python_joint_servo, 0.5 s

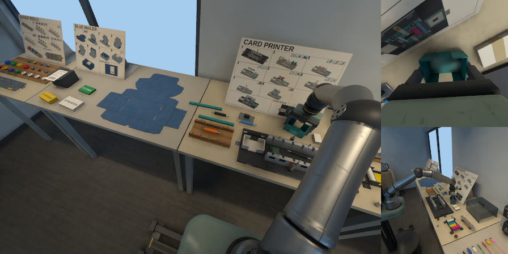R joints 19 56 9 65 -9 60 14, 685 -159 28, 0 0 -100, -39 -92 0, 95. Torso joints 445. Base. Head 20 51. Camera 5 176 672, 60 21 -77, 34 -94 0
arm.servo_j([0.326, 0.972, 0.162, 1.134, -0.156, 1.048, 0.243])
arm.gripper.move(0.095)
torso.move(0.445)
base.move(0.000, 0.000, 0.000)
head.move(0.344, 0.882)

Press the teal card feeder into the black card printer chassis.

arm.servo_j([0.406, 0.818, 0.209, 1.221, -0.167, 1.118, 0.147])
arm.gripper.move(0.085)
